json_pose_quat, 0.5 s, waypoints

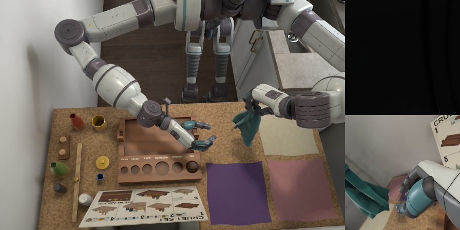R 619 -113 193, -23 91 -34, 97 24 -1, 28, tips 22 34 153, 30 83 154, 6 82 154. L 604 29 372, 0 -1 -100, 79 61 0, 0, tips 22 -50 151, 30 -69 153, 6 -68 153. Base. Camera 992 -303 1214, -40 4 -91, 3 100 3
{"right": {"position": [0.619, -0.113, 0.193], "rotation": [0.455, -0.508, -0.642, -0.351], "gripper": 0.028, "thumb": [0.022, 0.034, 0.153], "index": [0.030, 0.083, 0.154], "middle": [0.006, 0.082, 0.154]}, "left": {"position": [0.604, 0.029, 0.372], "rotation": [0.004, 0.440, 0.898, -0.003], "gripper": 0.000, "thumb": [0.022, -0.050, 0.151], "index": [0.030, -0.069, 0.153], "middle": [0.006, -0.068, 0.153]}, "base": [0.000, 0.000, 0.000]}

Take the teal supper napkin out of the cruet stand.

{"right": {"position": [0.619, -0.065, 0.209], "rotation": [0.520, -0.406, -0.686, -0.307]}, "left": {"rotation": [0.005, 0.663, 0.749, -0.004], "thumb": [0.022, -0.053, 0.151], "index": [0.030, -0.067, 0.152]}}
